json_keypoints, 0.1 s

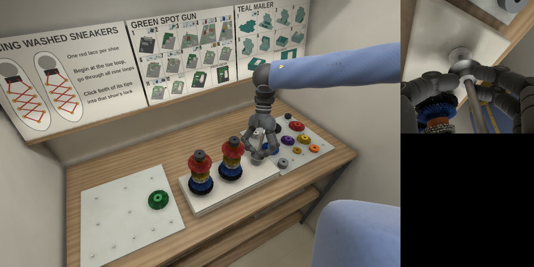R 641 -2 908, -46 -2 -89, -46 -85 26, 16, tips 0 -22 158, 15 17 160, -15 17 159. Base. Camera 65 141 1542, 72 13 -68, 15 -99 -2
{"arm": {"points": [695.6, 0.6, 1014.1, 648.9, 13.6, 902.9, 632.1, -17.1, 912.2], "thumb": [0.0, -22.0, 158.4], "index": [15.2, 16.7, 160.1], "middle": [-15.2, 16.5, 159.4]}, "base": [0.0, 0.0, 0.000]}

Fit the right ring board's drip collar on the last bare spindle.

{"arm": {"points": [695.5, 0.1, 986.3, 645.7, 7.3, 876.8, 635.7, -10.9, 882.3], "thumb": [0.0, -17.8, 156.9], "index": [15.2, 11.5, 157.8], "middle": [-15.2, 10.2, 154.9]}}
